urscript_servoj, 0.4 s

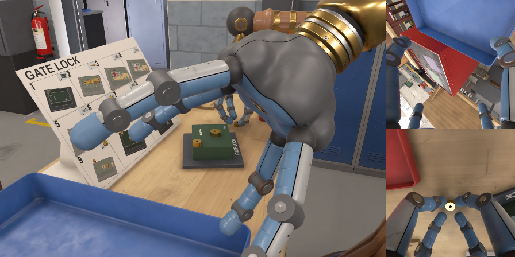R joints 66 -9 -64 95 -8 -91 -29, 510 -193 878, 0 -1 -100, 89 45 0, 32, tips 0 -26 178, 26 0 178, 0 25 179, -25 -1 178. L joints 14 -14 10 121 0 -57 15, 586 482 1090, 69 32 -64, -49 -45 -75, 195, tips 0 110 179, 110 0 179, 0 -110 179, -110 0 179. Torso joints 659. Base. Camera 541 740 1274, 10 -90 -42, -99 -10 -2
servoj([1.1551, -0.1561, -1.1189, 1.6659, -0.1479, -1.5920, -0.5078]) # right
rq_move(214) # right
set_thumb([0.000, -0.026, 0.178]) # right
set_index([0.026, 0.000, 0.178]) # right
set_middle([0.000, 0.025, 0.179]) # right
set_ring([-0.025, -0.001, 0.178]) # right
servoj([0.2369, -0.2415, 0.1744, 2.1046, 0.0039, -0.9939, 0.2537]) # left
rq_move(0) # left
set_thumb([0.000, 0.110, 0.179]) # left
set_index([0.110, 0.000, 0.179]) # left
set_middle([0.000, -0.110, 0.179]) # left
set_ring([-0.110, 0.000, 0.179]) # left
set_torso([0.659])
set_base([0.000, 0.000, 0.0000])

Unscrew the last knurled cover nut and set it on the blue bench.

servoj([1.3027, -0.1687, -1.2936, 1.7415, -0.1642, -1.6955, -0.0508]) # right
rq_move(213) # right
set_index([0.025, 0.000, 0.178]) # right
set_middle([0.000, 0.026, 0.179]) # right
servoj([0.2368, -0.2411, 0.1743, 2.1034, 0.0037, -0.9934, 0.2539]) # left
set_base([0.000, 0.000, -0.0001])
